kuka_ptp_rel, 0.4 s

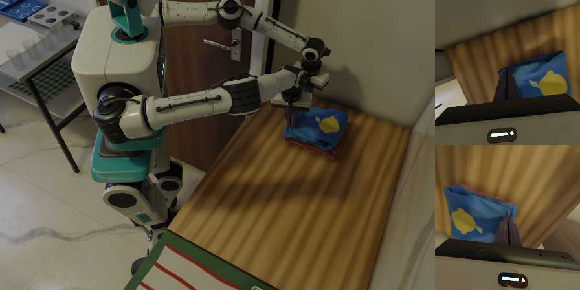R joints 101 -1 -126 63 -66 51 167, 579 30 78, 18 16 -97, -93 36 -11, 4. L joints 93 2 -122 34 111 -72 -101, 656 137 79, 11 8 -99, 76 -65 3, 3. Torso joints 377. Base. Camera 273 -846 1013, 2 64 -77, 100 -4 -1

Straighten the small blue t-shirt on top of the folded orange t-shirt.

R: PTP_REL {A1 -0.30, A2 -0.06, A3 -0.21, A4 0.12, A5 -0.25, A6 -0.40, A7 0.25}
R: GRIP(6.2)
L: PTP_REL {A1 0.14, A2 0.90, A3 -0.26, A4 2.14, A5 -0.60, A6 1.27, A7 1.75}
L: GRIP(0.0)
